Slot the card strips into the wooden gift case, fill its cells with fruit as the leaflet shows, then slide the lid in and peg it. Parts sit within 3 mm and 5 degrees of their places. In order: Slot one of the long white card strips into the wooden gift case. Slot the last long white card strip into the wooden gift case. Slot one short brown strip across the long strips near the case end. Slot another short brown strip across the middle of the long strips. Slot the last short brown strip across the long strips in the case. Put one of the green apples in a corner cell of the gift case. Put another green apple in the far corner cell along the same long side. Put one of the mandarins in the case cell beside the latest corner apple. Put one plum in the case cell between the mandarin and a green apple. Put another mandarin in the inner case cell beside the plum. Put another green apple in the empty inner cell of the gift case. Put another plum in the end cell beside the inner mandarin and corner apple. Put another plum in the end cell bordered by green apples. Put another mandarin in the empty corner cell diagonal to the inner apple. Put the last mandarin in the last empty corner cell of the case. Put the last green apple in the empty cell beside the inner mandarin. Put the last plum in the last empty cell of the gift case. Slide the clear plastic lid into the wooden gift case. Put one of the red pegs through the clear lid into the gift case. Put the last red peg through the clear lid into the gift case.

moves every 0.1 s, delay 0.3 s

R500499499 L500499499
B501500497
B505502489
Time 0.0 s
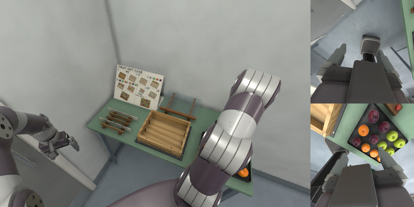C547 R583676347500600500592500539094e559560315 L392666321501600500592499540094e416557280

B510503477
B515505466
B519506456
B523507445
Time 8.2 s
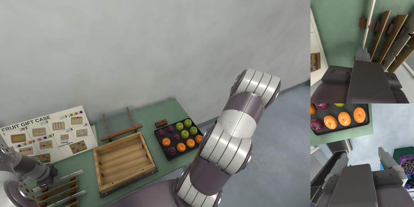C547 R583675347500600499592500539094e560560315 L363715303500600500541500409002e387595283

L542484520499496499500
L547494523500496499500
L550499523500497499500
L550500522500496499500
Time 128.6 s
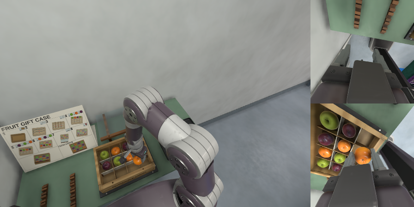C547 R471696328501600501588499452051e491572313 L375685257501600500592499540070e400562250

R448500477
R449500477
R458500481500499502500
R469500485
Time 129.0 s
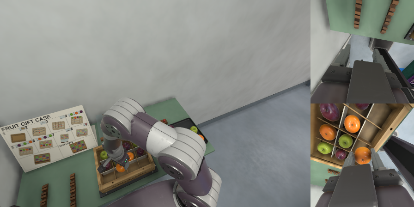C547 R450696318501600500589499454051e479575304 L375685257501600500592499540070e400562250

R484499492
hold
R500499500
hold
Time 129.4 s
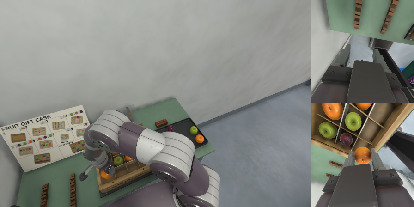C547 R434696311501600501589500455051e471579298 L376685257501600500592499540070e400562250

hold
R500499499
R500505499
R500516499
R501526500
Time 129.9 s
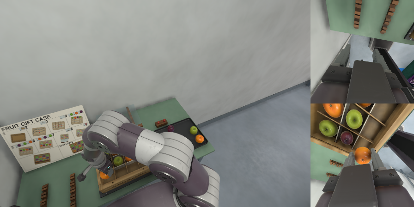C547 R433696311500600500589500455051e470580297 L376685257501600500592499540070e400562250

R501532500
R501530500
R501523499500499500500
R501513499
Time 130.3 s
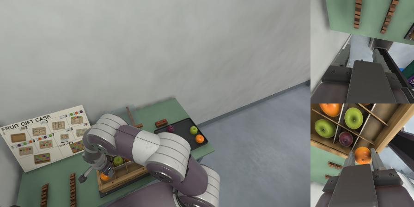C547 R433702311500600500589500455051e468585298 L376685257501600500592499540070e400562250

hold
R502500500500500501505
hold
hold
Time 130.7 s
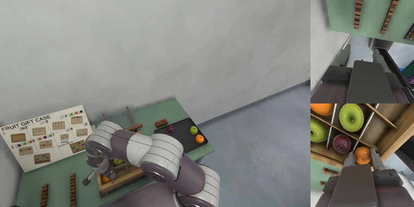C547 R433713311501600500590500456051e465593299 L376685257501600500592499540070e400562250

hold
R501492499
R501479499
R508469502500498500500
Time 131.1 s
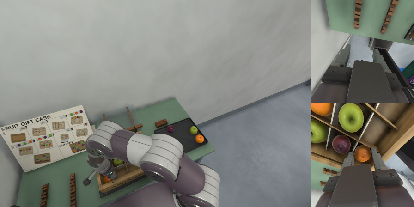C547 R433713311500600500590500456056e465593299 L376685257501600500592499540070e400562250

R521466508500494500500
R535475514500490499500
R546488519500487499500
R551498521500485499503
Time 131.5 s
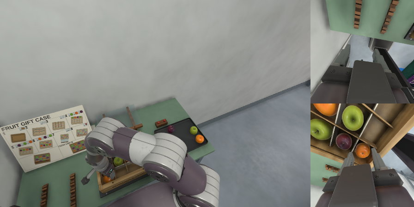C547 R434706311499600500590501456056e468587299 L376685257501600500592499540070e400562250

R553501522500484499500
R553501522500484499500
R553502522500484499500
R553502522501484499500
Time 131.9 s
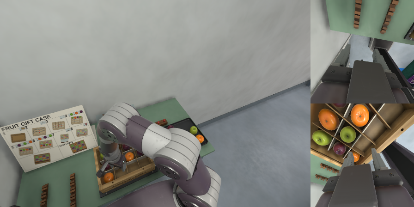C547 R450699319499600500596501472059e477578304 L376685257501600500592499540070e400562250

R553501522501485499500
R553501522501485499503
R553501522500484500500
R552501522500484499500
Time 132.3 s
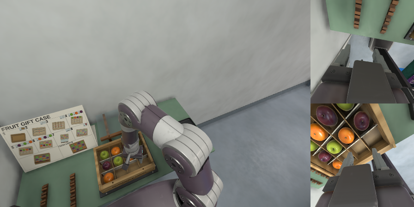C547 R471700328500600500600500495059e488576314 L375685257501600500592499540070e400562250

R553501522501484499500
R553502522501484499500
R552502522500485499500
R552501523500485499503
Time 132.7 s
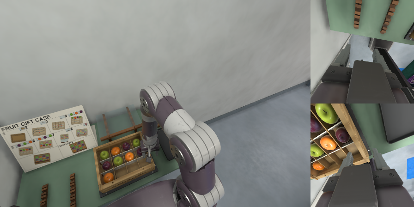C547 R492701337499600500598501517062e502575323 L375685257501600500592499540070e400563250

R553501523500484499500
R553501524501484500503
R553501524501484500500
R553501523501484499500
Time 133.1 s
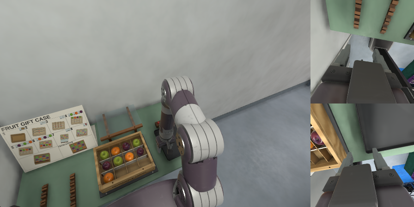C547 R514702347500600500592500539064e517576332 L375685257501600500592499540070e400562249

R552501522500484498500
R553501522500484499500
R552501522501485499500
R553501523501484499503
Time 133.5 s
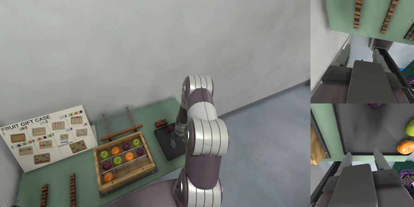C547 R535702356499600500581501558067e534578336 L375685257501600500592499540070e399562249

R552502522500484498500
R546501520500486499500
R538501516501489499500
R525500510501493499500
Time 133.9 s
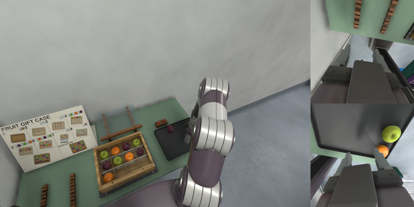C547 R556703366499600500566501575070e548582337 L375685257501600500592499540070e399562249

R512499504
R503499501
hold
hold
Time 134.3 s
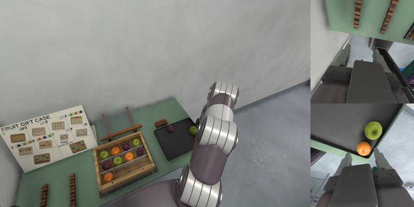C547 R571704372499600500553500585070e557587338 L375685257501600500592499540070e399562249

R500507499
R500516499
R499523498
R500523499
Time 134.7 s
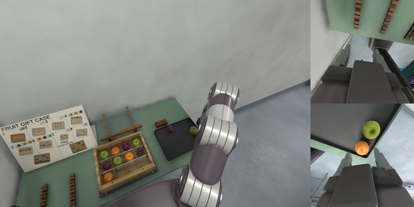C547 R572704373500600500553500585070e557587338 L375685257501600500592499540070e399562249

R500522499
R500517499
R500509498
R500503499
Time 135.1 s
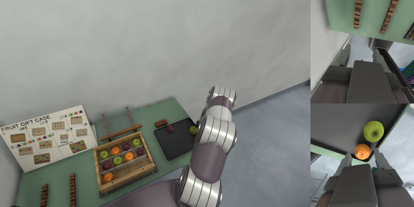C547 R572712373500600500553500585070e558594340 L375685257501600500592499540070e399562249

hold
R500499499501500500479
hold
hold
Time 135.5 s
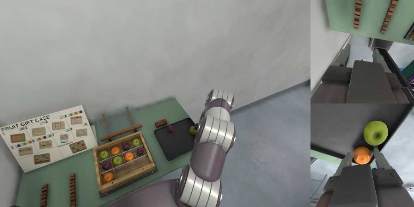C547 R572717373500600500553500585070e559598341 L375685257501600500592499540070e399562249

hold
R500496499
R500484499
R499470499
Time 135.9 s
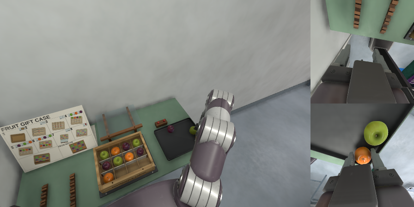C547 R572717373500600501553499585051e559598341 L375685257501600500592499540070e399562249

R496456497500499500500
R490450494
R475460488499498500500
R460476481499497500500
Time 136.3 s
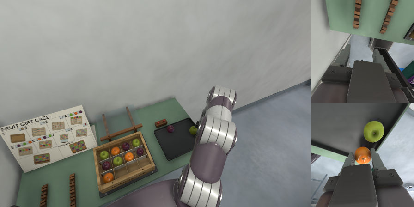C547 R572709372500600501553499585051e558593339 L375685256501600499592500540070e399562249

R451490477499496500500
R447496475499496500500
R447500475499496501500
R448500475500495501500
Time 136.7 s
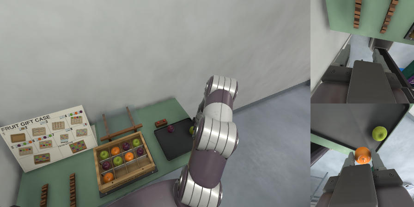C547 R560695368501600501550499587051e551578335 L375685257501600500592500540070e399562250

R447500474500495501500
R446500474499496501500
R447501475499496501500
R447501475499496501500
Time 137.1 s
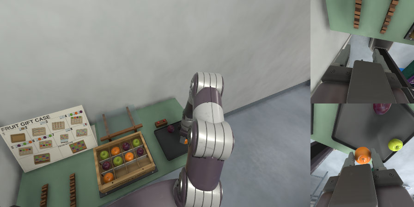C547 R538695358501600501544498590051e537572332 L375685257501600500592500540070e399562249

R447500475500495501500
R447500474500495501500
R448500475499496501500
R447501475499496501500
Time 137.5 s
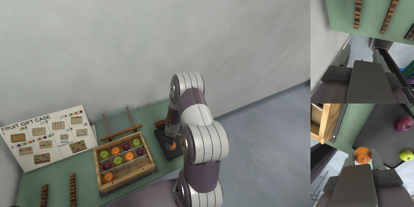C547 R516696348501600501539499592051e522571330 L375685257501600500592500540070e400562249

R447501475499495501500
R449501476500495501500
R459500480
R469500485499498502500
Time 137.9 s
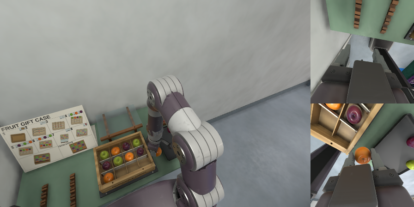C547 R494696339501600501533499594051e505570324 L375685257501600500592500540070e400562250

R483500491
R494500496499499501500
hold
hold
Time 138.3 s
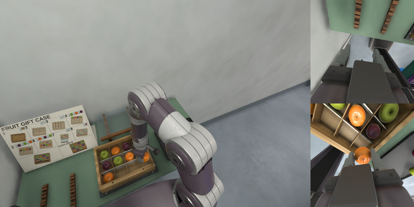C547 R479696332501600500529499596051e493571317 L375685257501600500592499540070e400562250

hold
hold
hold
R502499500
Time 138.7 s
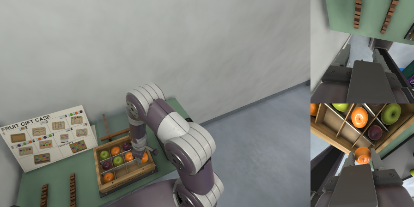C547 R478696331500600500529500596051e492571316 L375685257501600500592499540070e400562250

hold
hold
hold
R501510499
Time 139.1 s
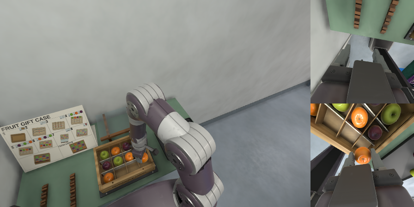C547 R478696331500600500529500596051e492571316 L375685257501600500592499540070e400562250

R501522499
R501532500501500500500
R501533500
R501526499
R501516499
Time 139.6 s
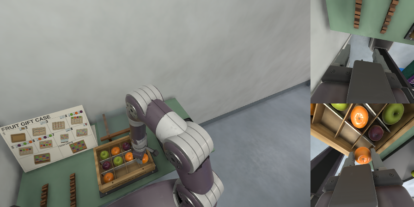C547 R478701331500600500529500596051e490575318 L375685257501600500592499540070e400562250

R502508499
R502502499500500501505
R501499500
hold
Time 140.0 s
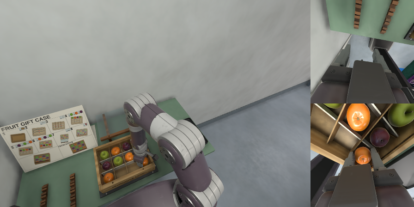C547 R478712331501600500529500596051e487586321 L375685257501600500592499540070e400562249

hold
R501497500
R501486500500500500500
R503473500
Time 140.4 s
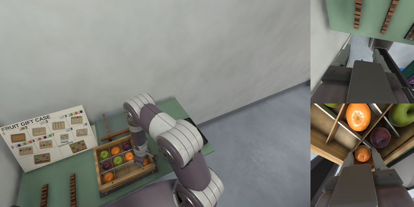C547 R478713331500600500528500596056e486586322 L375685257501600500592499540070e400562250

R510464505500501500500
R520463511500503500503
R533477520500505500500
R543493527500507500500
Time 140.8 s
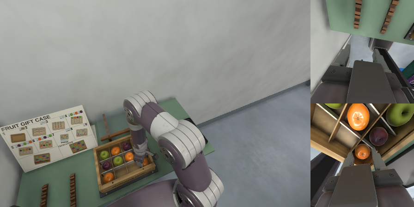C547 R478708331500600500529500596056e488581321 L375685257501600500592499540070e400562249

R548502530500508499500
R549503531500509499500
R549503531500509499500
R550503531500508500503
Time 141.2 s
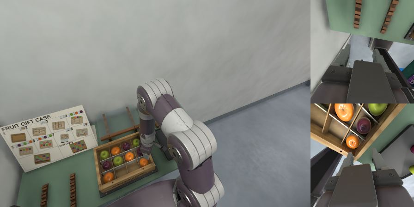C547 R490698339499600501535500594059e500572324 L375685257501600500592499540070e400562250

R549503530500508500500
R550503531501508499500
R550503531501508499500
R549503531501508499503
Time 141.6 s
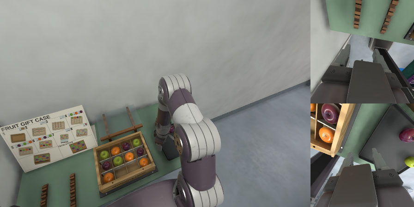C547 R510699352499600500546501589062e515574333 L375685257501600500592499540070e400562249

R549503531500508499500
R550503531500509499500
R549503530501508499500
R549503531501508499500
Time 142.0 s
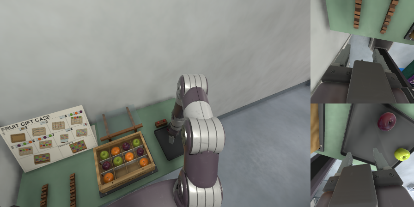C547 R529701364499600500555500583065e530578338 L375685257501600500592499540070e399562249

R548503531501508499500
R547503530501508499503
R540502525501507499500
R530502518501505499500
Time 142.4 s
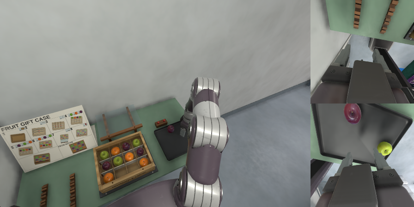C547 R549702377499600500565501576065e543584342 L375685257501600500592499540070e399562249

R516501509501503499500
hold
hold
R500499499
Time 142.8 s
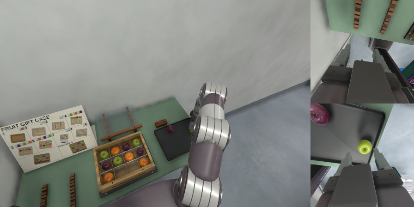C547 R565703388499600500572500570068e552592344 L375685256501600500592499540070e399562249

hold
hold
R500507499
R500515498
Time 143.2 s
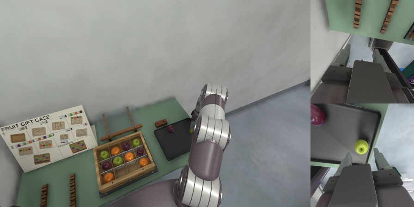C547 R567704389500600501573499569068e553593344 L375685257501600500592499540070e399562249

R500521498
R501522498500500500500
R500520498
R500516498
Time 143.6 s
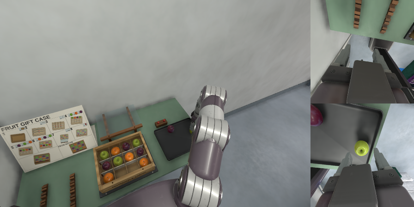C547 R567708388500600501573499569068e553596345 L375685257501600500592499540070e399562249

R500509498
hold
hold
R500499499500500500480
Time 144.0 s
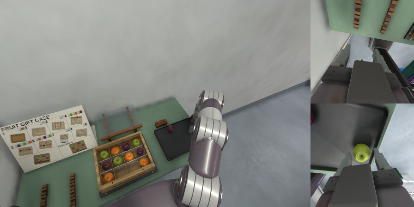C547 R567716388500600500572500569068e553603346 L375685256501600500592499540070e399562249

hold
hold
hold
R500497499
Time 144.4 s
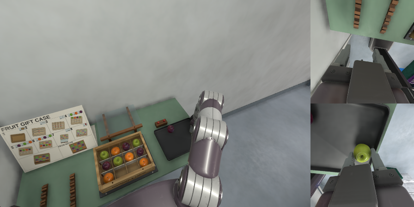C547 R567716388500600500572500569051e553604346 L375685256501600500592499540070e399562249

R500486499
R499471499
R497457497
R493451494
R479459486
R465472477
